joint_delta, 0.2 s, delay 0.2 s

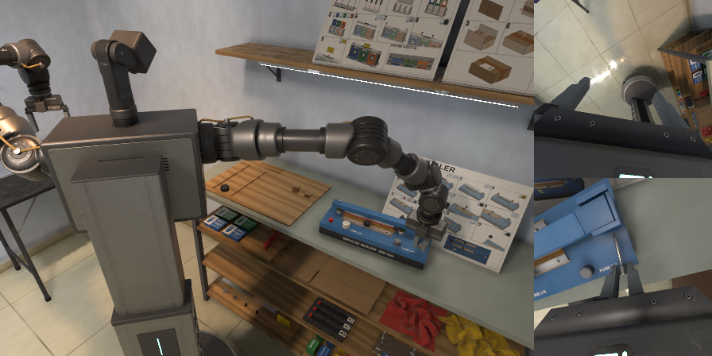R joints 69 121 -129 61 -31 33 100, -93 -851 94, 8 -10 -99, -78 -62 0, 15. L joints 136 37 -135 93 -75 34 136, 533 380 358, 0 0 -100, 0 -100 0, 110. Torso joints 806. Base. Camera -823 -201 864, 84 -16 -52, -19 -98 -1

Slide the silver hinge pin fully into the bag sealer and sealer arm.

R495511493505534510443494
